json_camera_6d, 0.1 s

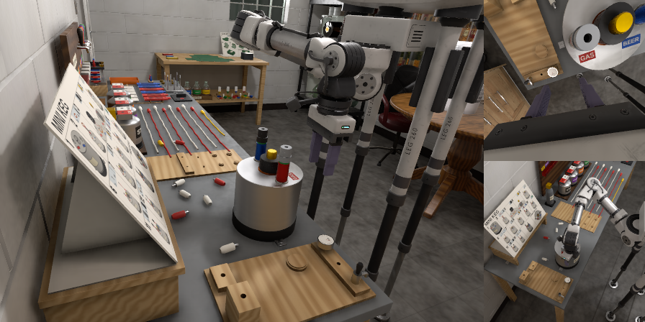R 178 5 700, -7 90 44, -28 -44 85, 56. Base. Camera 518, 7 -90 -43
{"arm": {"position": [0.178, 0.005, 0.700], "rotation": [-0.957, 0.059, -0.283, -0.280, -0.438, 0.854], "gripper": 0.056}, "base": [0.000, 0.000, 0.000]}

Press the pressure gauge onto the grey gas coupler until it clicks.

{"arm": {"position": [0.195, 0.060, 0.702], "rotation": [-0.939, 0.090, -0.333, -0.338, -0.427, 0.839], "gripper": 0.056}, "base": [0.000, 0.000, 0.000]}
